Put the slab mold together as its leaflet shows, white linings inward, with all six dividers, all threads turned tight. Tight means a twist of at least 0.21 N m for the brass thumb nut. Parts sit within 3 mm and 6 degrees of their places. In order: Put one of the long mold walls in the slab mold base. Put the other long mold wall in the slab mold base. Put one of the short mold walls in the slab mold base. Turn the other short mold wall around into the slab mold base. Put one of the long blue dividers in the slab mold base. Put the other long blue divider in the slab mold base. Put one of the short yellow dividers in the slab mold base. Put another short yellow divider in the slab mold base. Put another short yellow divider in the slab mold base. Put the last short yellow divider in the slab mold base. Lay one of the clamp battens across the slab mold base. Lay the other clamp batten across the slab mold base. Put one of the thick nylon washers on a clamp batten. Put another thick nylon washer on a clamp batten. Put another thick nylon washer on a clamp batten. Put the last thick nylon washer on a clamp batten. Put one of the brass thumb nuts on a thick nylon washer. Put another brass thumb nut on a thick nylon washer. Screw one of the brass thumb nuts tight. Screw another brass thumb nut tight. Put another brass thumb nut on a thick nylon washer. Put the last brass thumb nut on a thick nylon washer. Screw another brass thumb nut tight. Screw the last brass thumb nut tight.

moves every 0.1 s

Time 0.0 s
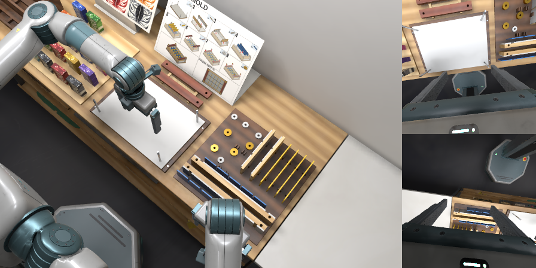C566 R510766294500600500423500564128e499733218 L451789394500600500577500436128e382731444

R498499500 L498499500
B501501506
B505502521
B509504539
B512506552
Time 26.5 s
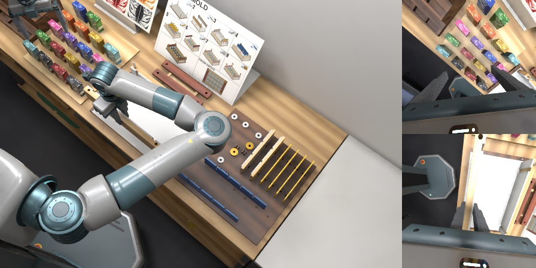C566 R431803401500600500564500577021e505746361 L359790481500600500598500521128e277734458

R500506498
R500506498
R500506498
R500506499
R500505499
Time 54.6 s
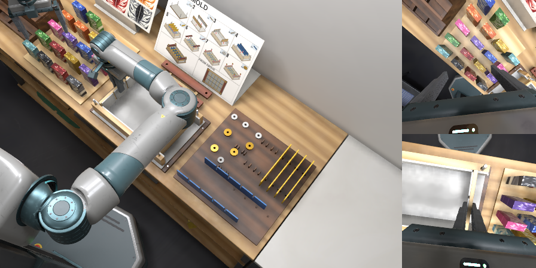C566 R421825443500600499423501564013e482753384 L358790481500600500598500521128e277734458

R500515498
R500510498
R500506499
hold
hold
hold
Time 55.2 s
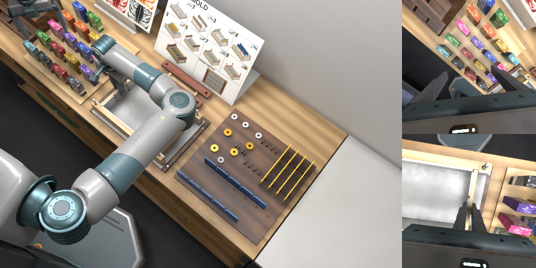C566 R421828443500600500423500564013e482756384 L358790481500600500598500521128e277734458

R501501499500500500515
hold
hold
R500499498
hold
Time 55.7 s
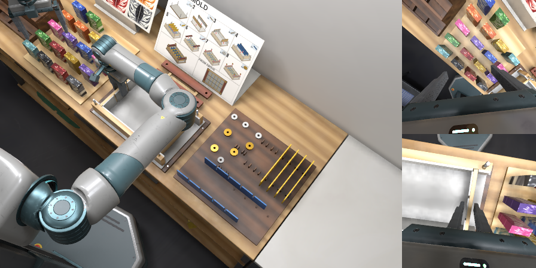C566 R421829443500600499423501564028e482756384 L358790482500600500598500521128e277734458

hold
hold
hold
R500488499
R502477497501501500500
R510464487501505500500
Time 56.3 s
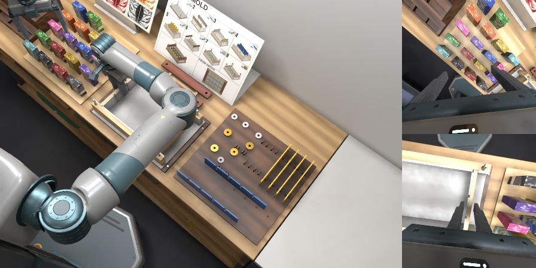C566 R421826443500600500424500564028e482754384 L358790482500600500598500521128e277734458

R520461474500510500492
R532468460500517500500
R541480449500522500500
R546489443500525500500
R548494440499526500500
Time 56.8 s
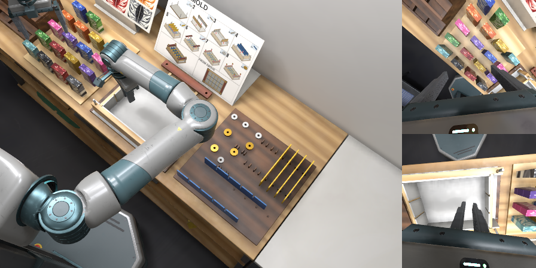C566 R435815426500600501443499582020e497749371 L359790481500600500598500521128e277734458

R547495439499526501500
R547496439499526501500
R547495439499526500500
R548496439499526500500e535495431
R548496439499526500500e532493427
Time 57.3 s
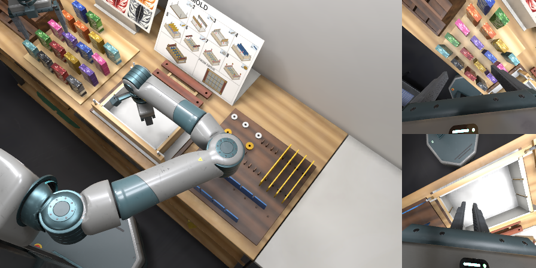C566 R454813402500600501475499597020e514749345 L359790481500600500598500521128e277734458

R548496440499526500500
R548495440499526500500
R547495440499526500500
R547495440499526500500
R547495440500526500500
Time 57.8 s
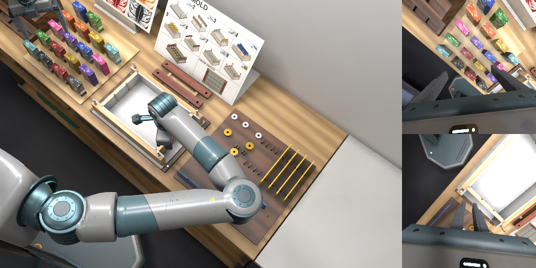C566 R472812381500600500508500600020e523746313 L359790481500600500598500521128e277734458

R547495440500526500500
R547495440500526500500
R547495440499526500500
R546495441499526499500
R545495442499525499500
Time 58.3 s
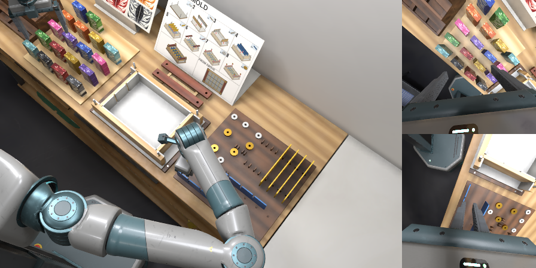C566 R491810357500600501543500590020e522741277 L359790481500600500598500521128e277734458

R542496446499523499500
R533502458500518500500
R522508471500512500500
R511509485
R504505493
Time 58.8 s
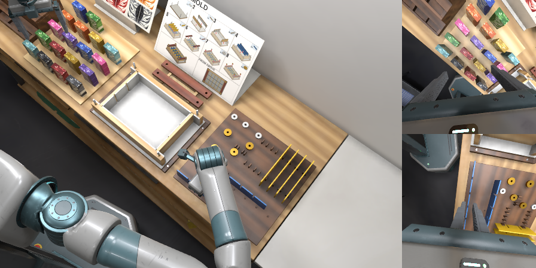C566 R504812341500600500563500577020e515737257 L359790481500600500598500521128e277734458

hold
hold
R499499499
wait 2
R499499500
R498499501
hold
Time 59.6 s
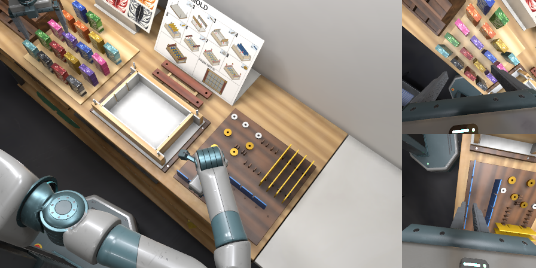C566 R504812341500600500563500577020e515737257 L359790481500600500598500521128e277734459

hold
hold
hold
R499507500
R499516500
R499529500500501500500
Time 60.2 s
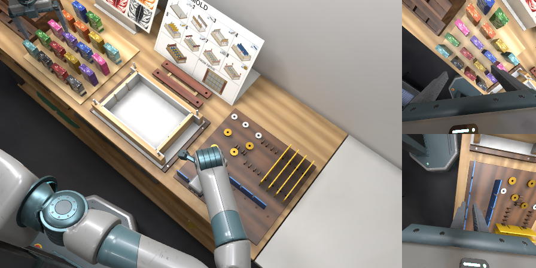C566 R504814341500600500563500577020e515737257 L359790481500600500598500521128e277734459

R499538499
R499540499
R499537499
R499529499
R499521499
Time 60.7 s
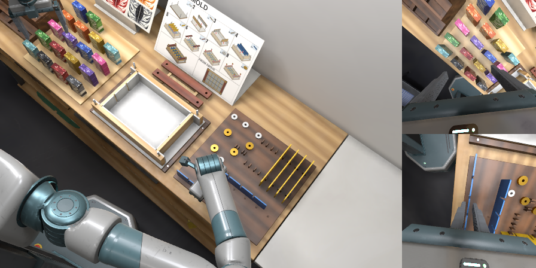C566 R504828342500600500564500577020e516740260 L359790481500600500598500521128e277734459

R499512499500500499500
hold
hold
hold
hold
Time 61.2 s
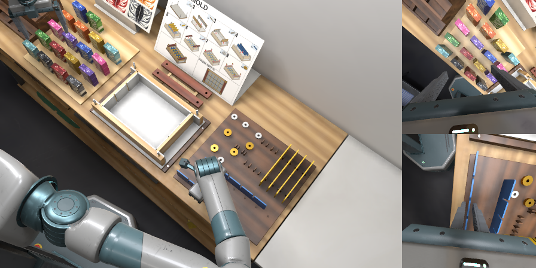C566 R504832341500600500564500577020e517741260 L359790481500600500598500521128e277734459

R499499499500500500480
hold
hold
hold
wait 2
R499490500
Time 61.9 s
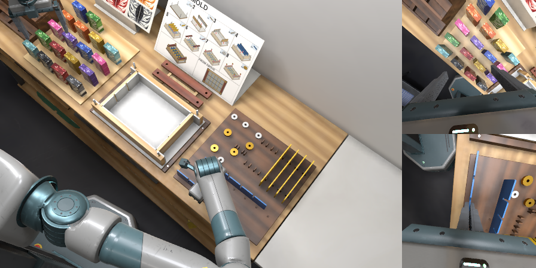C566 R504832341500600500564500577003e517741260 L359790481500600500598500521128e277734459

R499478500
R497460503
R494447507
R486446520
R478452533e514501538 Le502501500
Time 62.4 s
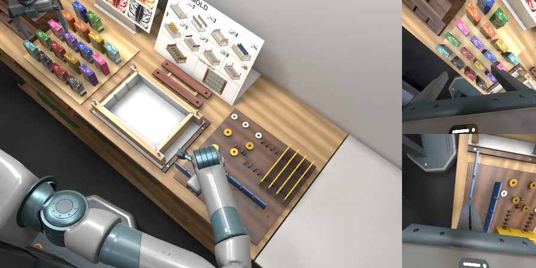C566 R502816345500600500564499577003e516739260 L359790481500600500598500521128e277734459

R470465547
R467476555e520504571
R465483558e517505577
R464485559
R463485559
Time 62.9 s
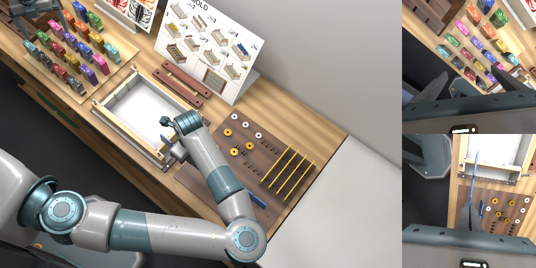C566 R489807367500600499564500577003e523741286 L359790481500600500598500521128e277735459

R462486559
R462486559
R463486559
R463486559
R463486559e485495575
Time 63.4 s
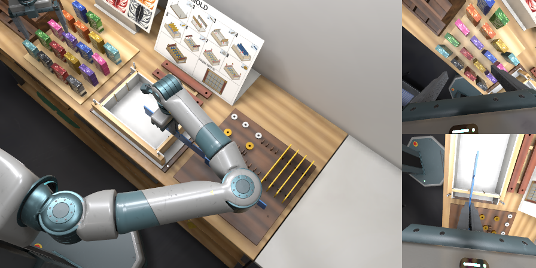C566 R474801391500600499564500577003e523742319 L359790481500600500598500521128e277735459

R463486559
R463486559
R464487558
R465490557
R468500552
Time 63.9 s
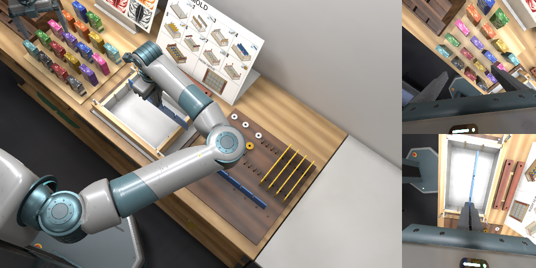C566 R460797415500600499564501577003e514739347 L359790481500600500598500521128e277735458

R472511546
R479524533
R487532521
R493533510
R497528503
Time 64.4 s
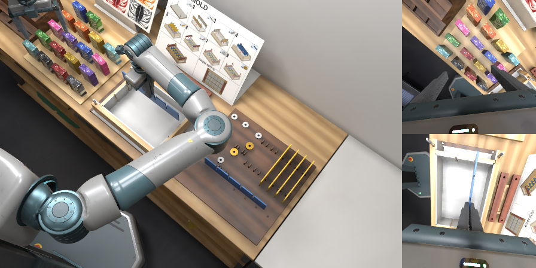C566 R453807427501600499564500577003e506744360 L359790481500600500598500521128e277735458

R499518500
hold
hold
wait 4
R501499498
hold
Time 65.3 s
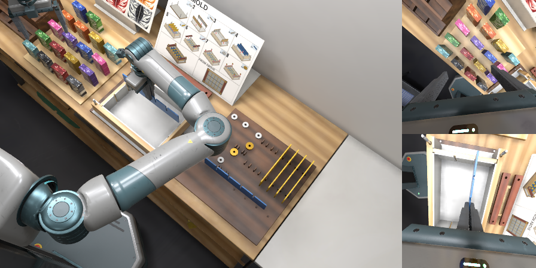C566 R453811427501600500564500577003e506747360 L359790481500600500598500521128e277735458

R501499498
hold
hold
R500500498
R500502498
R500505498
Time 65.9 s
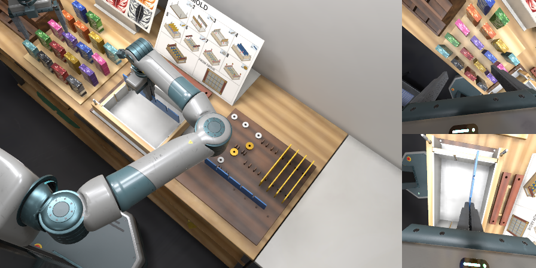C566 R453811427501600500564500577003e506747360 L359790481500600500598500521128e277735458

R501506498
R501507498
R501507498
R500507499
R500506499
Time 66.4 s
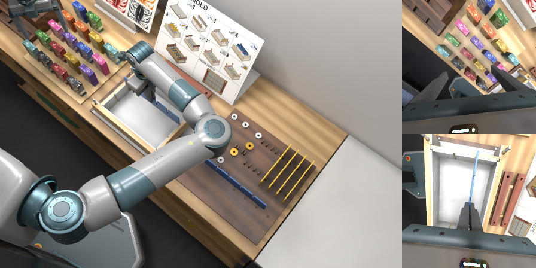C566 R453814426500600500564500577003e506749359 L359790481500600500598500521128e277735458

R500505499
R500504499
hold
hold
hold
R500500499
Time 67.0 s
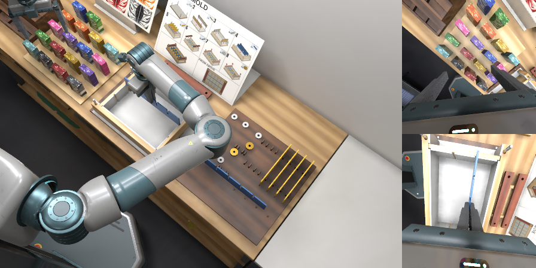C566 R454816426501600500564500577003e506750359 L359790481500600500598500521128e277735458

R500506498
R500514498
R500523498
R500528499
R500526499
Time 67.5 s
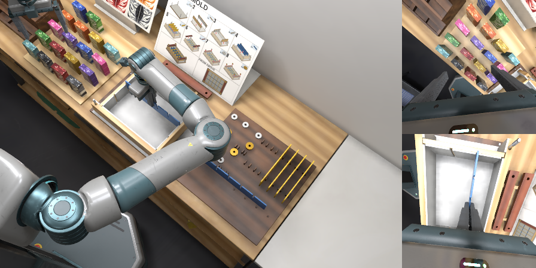C566 R454822426501600500564500577003e505753359 L359790481500600500598500521128e277735458

R500521499
R500515499e498506501
R500511499
hold
hold
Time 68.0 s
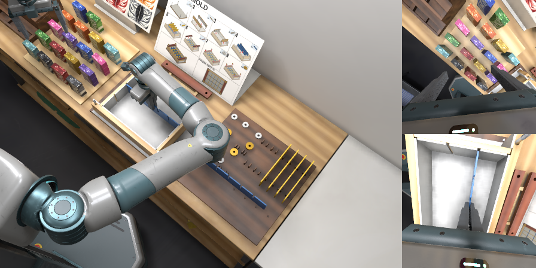C566 R453829426500600500564500577003e505756359 L359790481500600500598500521128e277735458

hold
R500500499500500500515
hold
hold
hold
R500499498
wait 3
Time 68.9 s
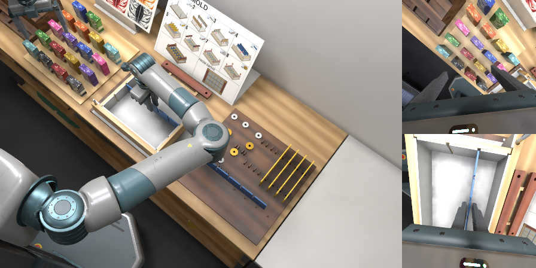C566 R453829426500600500564500577018e505756359 L359790481500600500598500521128e277735458

R500489499
R502478497
R511466488
R523463476500500500503
R537470463
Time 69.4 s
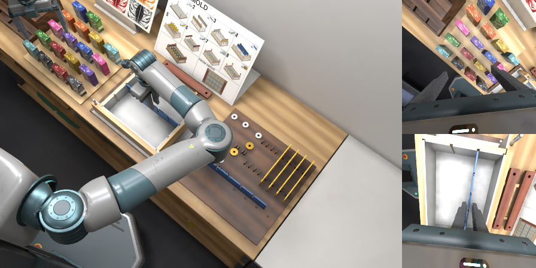C566 R456821424501600500564500577021e508752356 L358790482500600500598500521128e277735458

R546480454
R551488449
R553492447
R553493446
R552493447e520491431
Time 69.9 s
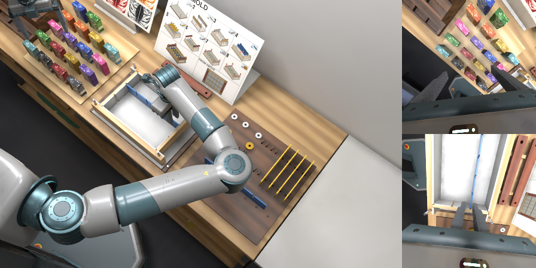C566 R476815405500600500564500577021e519748331 L359790481500600500598500521128e277735458

R552493447e516489431
R552493447e512490431
R552493447e508491432
R552493447e504490435
R552493447
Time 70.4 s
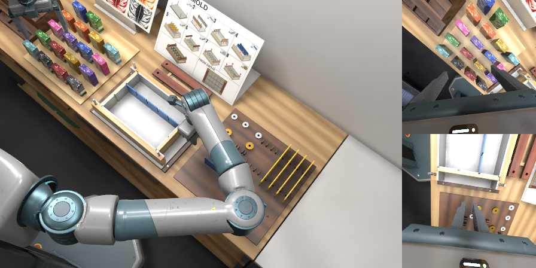C566 R497813384500600500564500577021e524744302 L359790481500600500598500521128e277735458

R553493447
R552492447
R552492448500501500500
R550493449
R547494453
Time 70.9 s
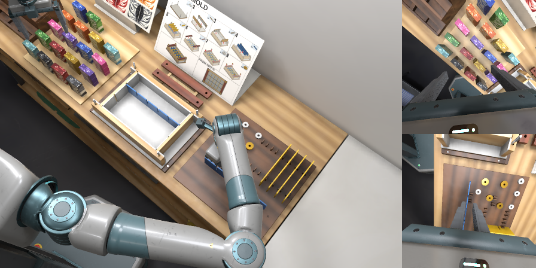C566 R518810363500600500564500576021e522740277 L359790481500600500598500521128e277735459

R536500463
R524506475
R512508486
hold
hold
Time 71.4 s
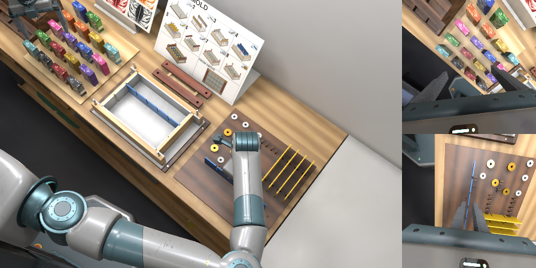C566 R529812353500600500565500576021e519739268 L359790481500600500598500521128e277735459

hold
hold
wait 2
R498498501
hold
hold
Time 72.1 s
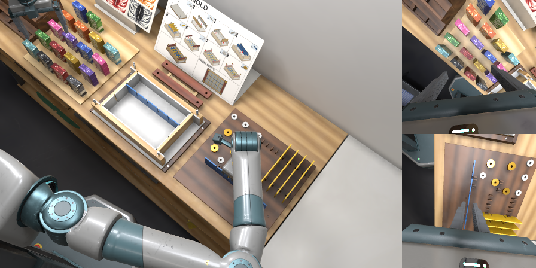C566 R529812353500600500565500576021e519739268 L359790481500600500598500521128e277735459

hold
hold
R499507499
R498516499
R498529499
R498538499500499500500
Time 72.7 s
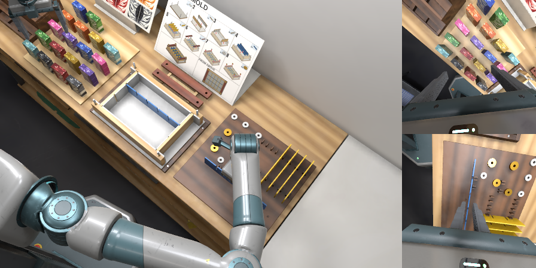C566 R528816353500600500565500576021e519740268 L359790481500600500598500521128e277735459

R499540500
R499537500
R499528500
R499521499
R499512499
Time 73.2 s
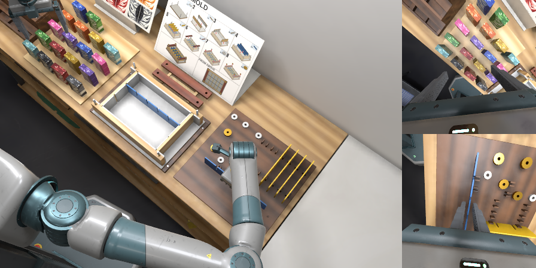C566 R528831353500600500564500577021e520743270 L359790481500600500598500521128e277735459

hold
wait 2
R499499499
hold
R499499499500500499479
hold
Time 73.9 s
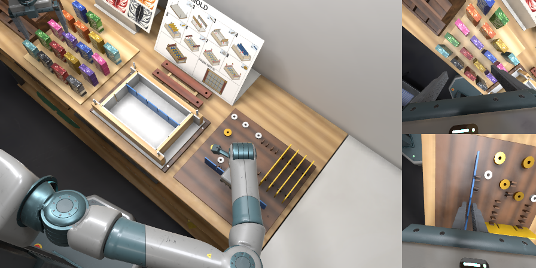C566 R528832353500600500564500577003e520743270 L359790481500600500598500521128e277735459

hold
R499499499500500500500
hold
hold
R499499500
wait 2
R499489500
R498477500
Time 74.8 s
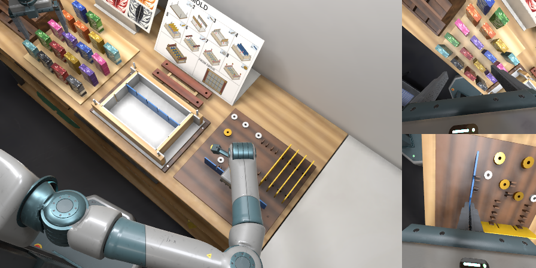C566 R528831353500600500564500577003e520743270 L359790481500600500598500521128e277735459

R494459503
R487447507
R473449518e505492514
R460459528e508494528
R449471536
